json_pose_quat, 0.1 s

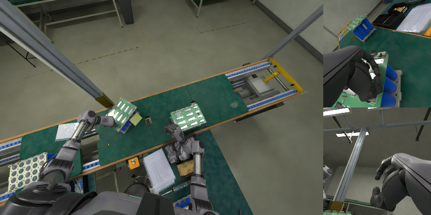R 346 23 1107, 28 93 -24, 38 12 92, 7, tips 16 31 108, 22 62 109, 5 43 74, -11 40 66, -27 38 59. L 312 437 947, 0 0 -100, -25 97 0, 0, tips 16 -39 108, 21 -54 109, 5 -45 63, -12 -43 56, -28 -40 51. Base. Camera 215 11 1829, 35 7 -93, 20 -98 0
{"right": {"position": [0.346, 0.023, 1.107], "rotation": [0.014, -0.244, -0.747, -0.618], "gripper": 0.007, "thumb": [0.016, 0.031, 0.108], "index": [0.022, 0.062, 0.109], "middle": [0.005, 0.043, 0.074], "ring": [-0.011, 0.040, 0.066], "little": [-0.027, 0.038, 0.059]}, "left": {"position": [0.312, 0.437, 0.947], "rotation": [0.001, -0.128, 0.992, -0.002], "gripper": 0.000, "thumb": [0.016, -0.039, 0.108], "index": [0.021, -0.054, 0.109], "middle": [0.005, -0.045, 0.063], "ring": [-0.012, -0.043, 0.056], "little": [-0.028, -0.040, 0.051]}, "base": [0.000, 0.000, 0.000]}

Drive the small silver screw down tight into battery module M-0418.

{"right": {"position": [0.346, 0.022, 1.107], "thumb": [0.016, 0.031, 0.109], "index": [0.022, 0.063, 0.109], "middle": [0.005, 0.044, 0.073], "little": [-0.027, 0.037, 0.059]}, "left": {"position": [0.312, 0.435, 0.945], "rotation": [0.000, 0.002, 1.000, -0.002], "thumb": [0.020, -0.063, 0.092], "index": [0.019, -0.033, 0.092], "middle": [0.005, -0.045, 0.064], "little": [-0.028, -0.041, 0.051]}}
